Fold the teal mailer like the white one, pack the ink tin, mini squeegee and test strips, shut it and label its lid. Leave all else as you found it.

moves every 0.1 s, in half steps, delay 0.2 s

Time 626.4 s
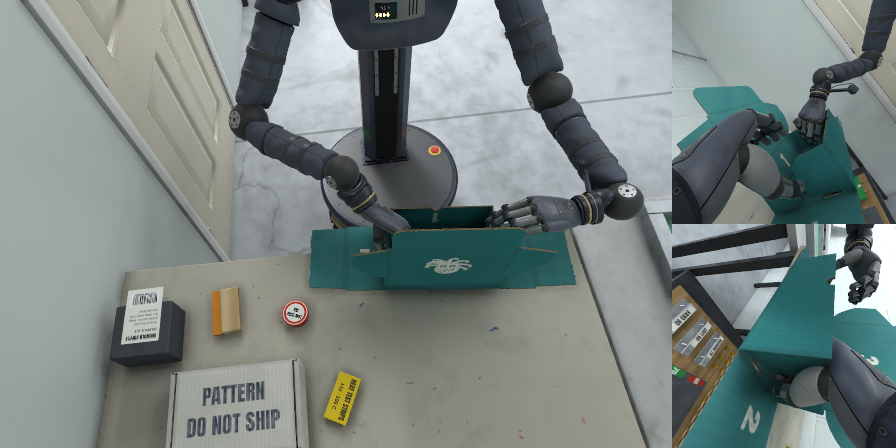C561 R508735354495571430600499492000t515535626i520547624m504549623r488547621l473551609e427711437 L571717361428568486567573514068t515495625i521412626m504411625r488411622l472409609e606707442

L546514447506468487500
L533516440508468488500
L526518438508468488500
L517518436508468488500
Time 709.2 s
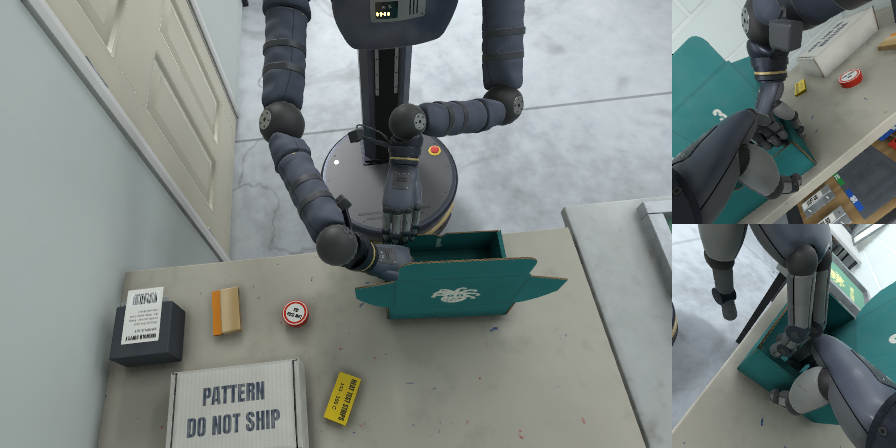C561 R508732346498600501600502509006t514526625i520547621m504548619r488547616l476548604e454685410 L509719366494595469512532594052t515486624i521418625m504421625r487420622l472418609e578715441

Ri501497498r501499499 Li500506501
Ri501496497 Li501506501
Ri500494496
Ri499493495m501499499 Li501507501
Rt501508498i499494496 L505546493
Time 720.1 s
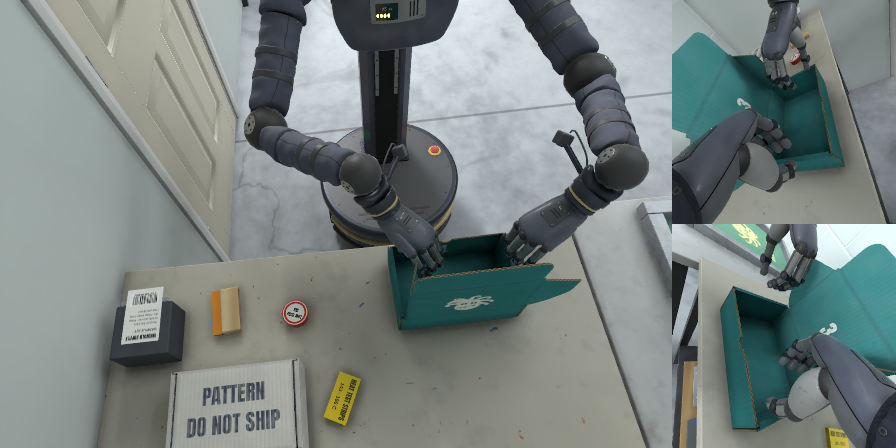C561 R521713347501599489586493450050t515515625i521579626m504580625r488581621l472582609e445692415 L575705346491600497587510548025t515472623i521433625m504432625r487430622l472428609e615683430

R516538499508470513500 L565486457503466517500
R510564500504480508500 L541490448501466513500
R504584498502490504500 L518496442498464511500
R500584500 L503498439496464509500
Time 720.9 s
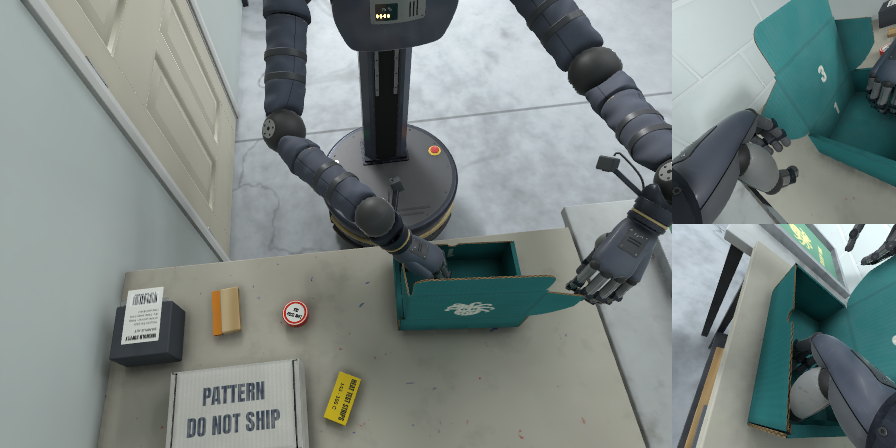C561 R524735346496600494595502470048t515515625i521577625m504579625r488580621l472582609e453695415 L588701324473596488550524583029t515475624i521431625m504432625r487430622l472428609e610677425

Ri501504501 L432504500
Ri502505501 L451504529m501497500
Rt499501499i502506501 L477504555m501498500
Ri502506501 L489504565e551538549
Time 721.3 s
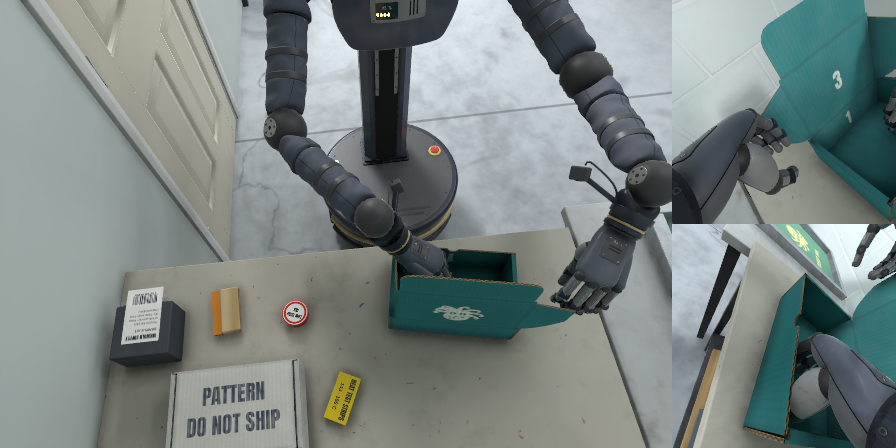C561 R524735346497600493595501470049t515514625i520577624m504579625r488580621l472582609e454695415 L578701324473595485544526586029t515475624i521431625m504431625r487430622l472428609e609682427

L479506559
Ri503505502 L459506542498500499500m500501500
L443506524495498497500
L436506502486496495500
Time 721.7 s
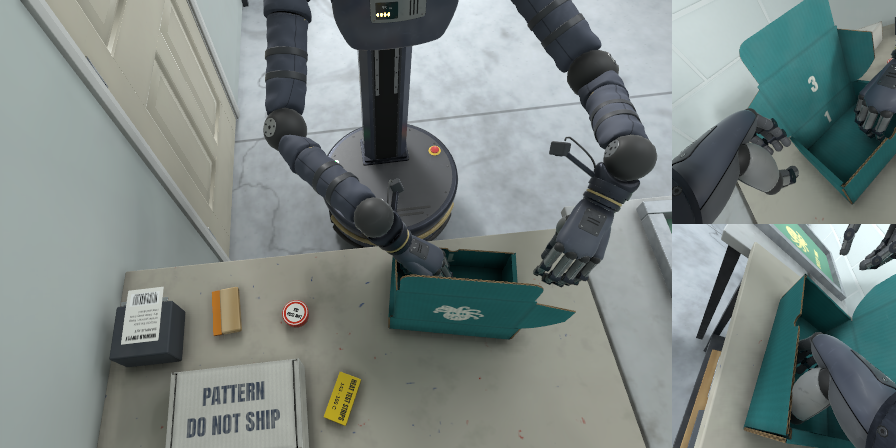C561 R525735346498600493595500470050t514514624i521579625m504579625r488580621l472582609e453696415 L573701337474595484544527586029t515475624i521431625m504431625r487430622l472428609e617689436

L440508485479494495500
Rt501501501 L450510478476484496500
L460508477476476496500
L470506480482470498500
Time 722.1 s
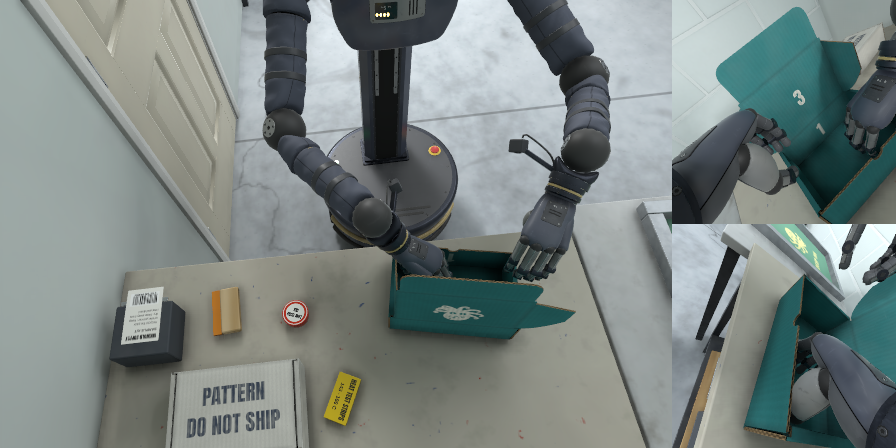C561 R524735346499600493595499470050t514514624i521580625m504579625r488580621l472582609e453696415 L561702336479593469539537584029t515475624i521431625m504431625r487430622l472428609e614695437

Ri501502501 L476506481487466498500
L481508482488464499500
L480508479486464500500
Rt501500500i501501501 L481508470483466500500
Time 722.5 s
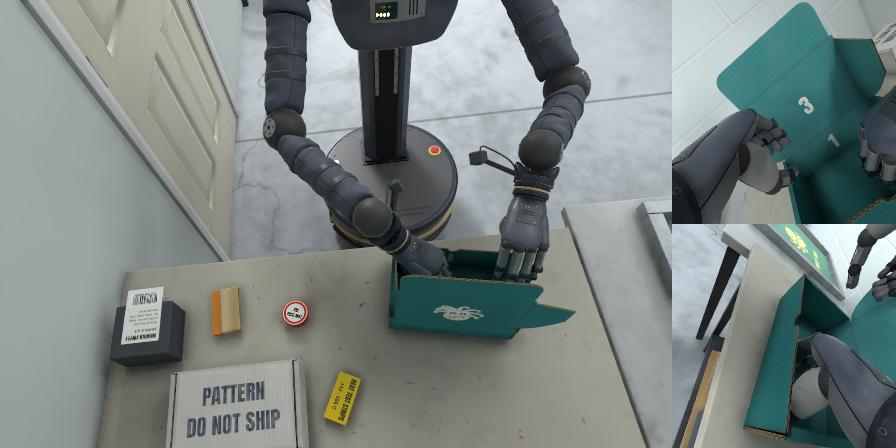C561 R524735346498600493595499470050t515515625i521580626m504579625r488580621l472582609e453696415 L556702332488589456522545586029t515475624i521431625m504431625r487430622l472428609e608700437

L484508467484470501500
L490506476490482500500
hold
Rt502500500
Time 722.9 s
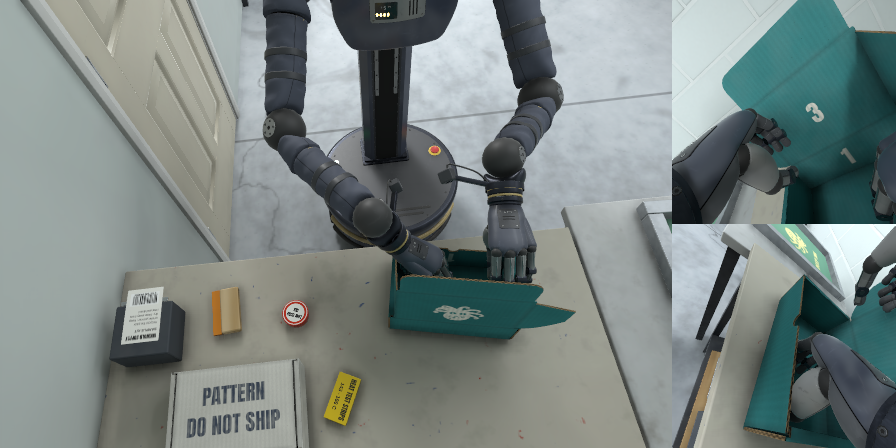C561 R524735346498600493595499470050t515514625i521580626m504579625r488580621l472582609e453696415 L552703327498584445502555584029t515475624i521431625m504431625r487430622l472428609e596706437

hold
Ri501501500
L504504501503502499500
L516502523508508498500
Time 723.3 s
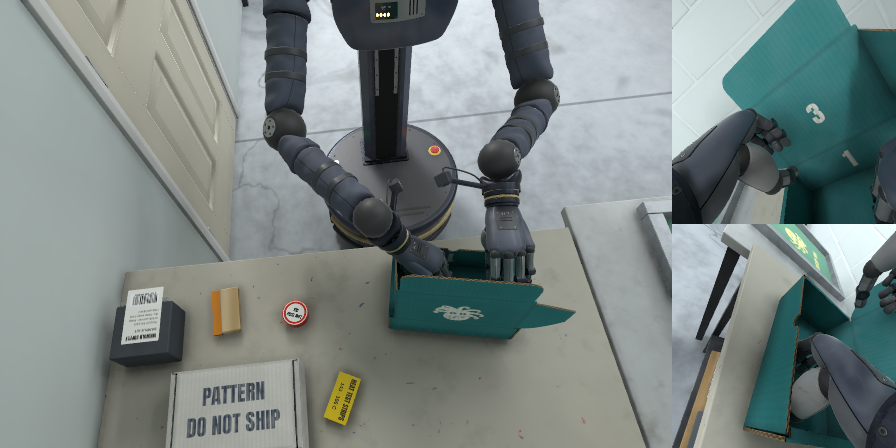C561 R525735346498600492595499470050t515514624i521580626m504579625r488580621l472582609e453696415 L552703327499583444502556583029t515475624i521431625m504431625r487430622l472428609e594707436

Ri501500501 L526500547516516499500
L529500561518522498500
R494532505 L525504566521526497500
R492516504t501500500i501500501 L523508566522528496500
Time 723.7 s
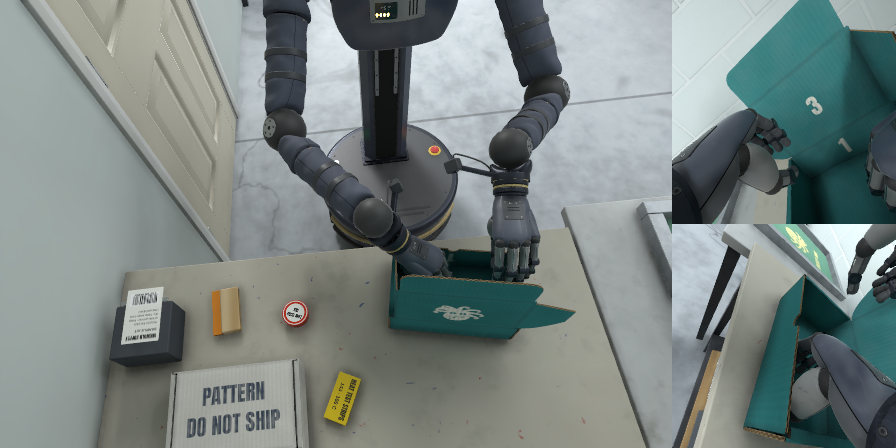C561 R525735346498600493595500470050t515514624i521580625m504579625r488580621l472582609e453695415 L556702336495587452511548587029t515475624i521431625m504431625r487430622l472428609e604706440

R493496503e493486493 L528510562519530496500
R496466502 L550510554516528499500
R499434502t499502500i500500499 L572506547511524498500
R501414503t499500500i499499499 L587502540506522499500e579466554
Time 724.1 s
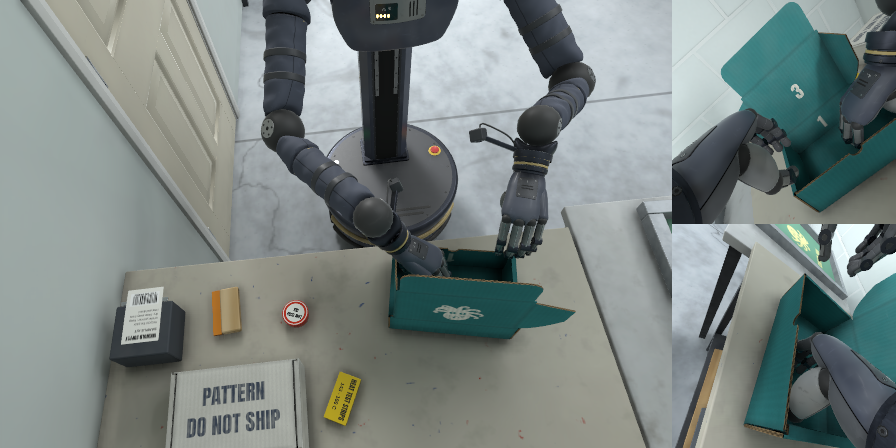C561 R524733346496600494595503470050t516514624i522580626m504579625r488580621l472582609e452693414 L563705350489593466530536588029t515475624i521431625m504431625r487430622l472428609e618703447

R497416505500504500500 L594504533502518501500
R487432508498516496500 L597506528500516500500
R479452513498526492500 L585504524500516500500
R476472517500532490500 L550500515
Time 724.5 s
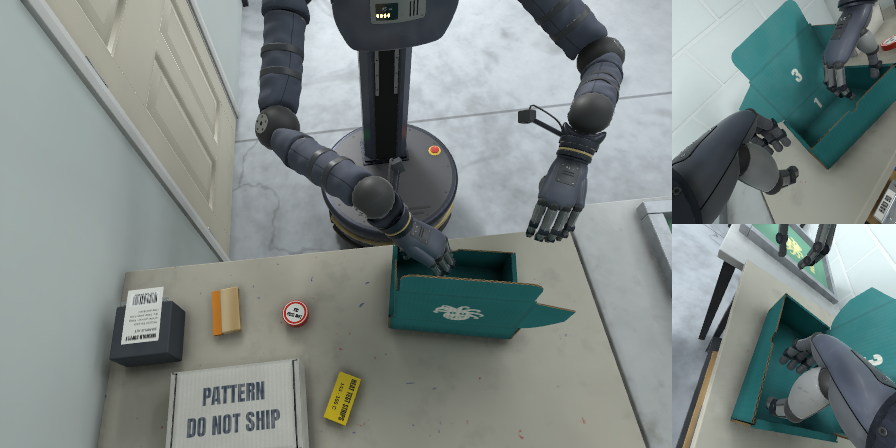C561 R523716347496600494594502465050t515515624i521580625m504579625r488580621l472582609e449688412 L582705358485594469542534584029t515475624i521431625m504431625r487430622l472428609e633696459

R478482519500534490500
R476486517497534491500
R476488517497532491500
R478490519498532489500
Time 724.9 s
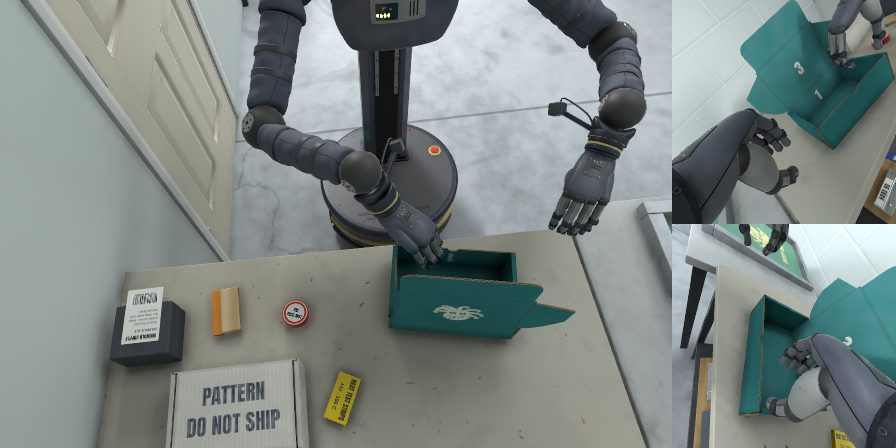C561 R519711351501600493584496447050t515515624i521580625m504579625r488580621l472582609e443691414 L589705360483594470545534582029t515475624i521431625m504431625r487430622l472428609e637694463

R478488519498534489500
R478490519498534492500
R480490518498530492500
R488494511499518494500
